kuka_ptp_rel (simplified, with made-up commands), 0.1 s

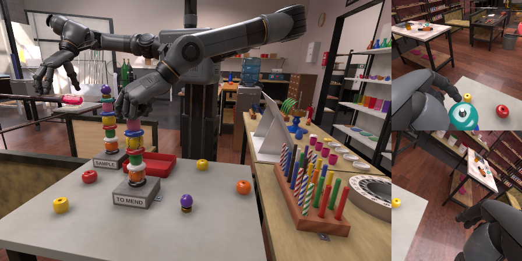R joints 49 87 -42 111 -109 63 -138, 552 -250 308, 0 0 -100, 100 0 0, 96, tips 17 -13 122, 29 106 123, 6 107 125, -18 107 121. L joints 77 75 -84 112 97 -31 40, 589 108 268, -22 -45 -87, -93 35 6, 35, tips 17 -11 123, 27 -81 125, 6 -43 75, -13 -40 67. Torso joints 789. Camera 1005 491 401, -86 -40 -31, -43 90 3

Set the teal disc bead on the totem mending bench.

L: GRIP(30.9)
L: SET_thumb({thumb_x 0.1, thumb_y -3.7, thumb_z 0.0})
L: SET_index({index_x -0.1, index_y 4.8, index_z 0.0})
